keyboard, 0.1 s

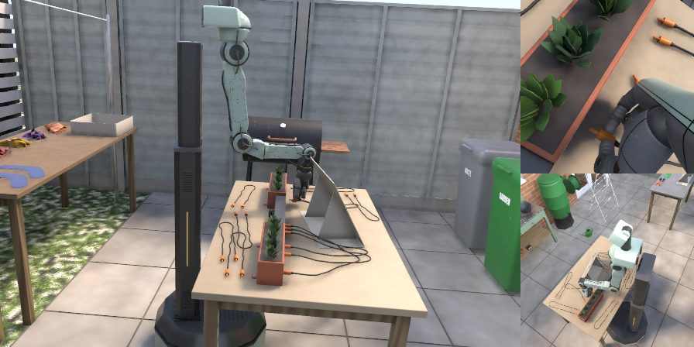R 216 771 2038, -15 80 -58, 6 59 80, 1, tips 22 41 129, 25 68 131, 8 54 75, -13 51 67. Base. Camera 803, 1 30 96, 100 -5 0

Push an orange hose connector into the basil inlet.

> f1 s1 x1
